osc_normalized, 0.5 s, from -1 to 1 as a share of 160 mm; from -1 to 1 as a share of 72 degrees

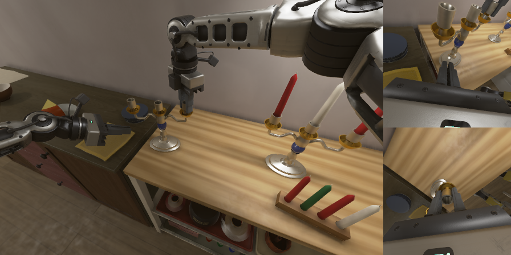R 539 -23 192, 0 0 -100, -86 -52 0, 24. L 524 181 117, 42 -76 -51, -86 -50 5, 3. Base. Head -5 43. Camera 123 -7 483, 73 -6 -68, -8 -100 0

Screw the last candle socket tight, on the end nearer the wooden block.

[0.005, -0.002, -0.001, -0.001, -0.001, -0.620, 0.34, 0.152, -0.329, -0.409, -0.064, -0.061, -0.134, 0.88, 0.000, 0.000, 0.000, 0.000, 0.000]
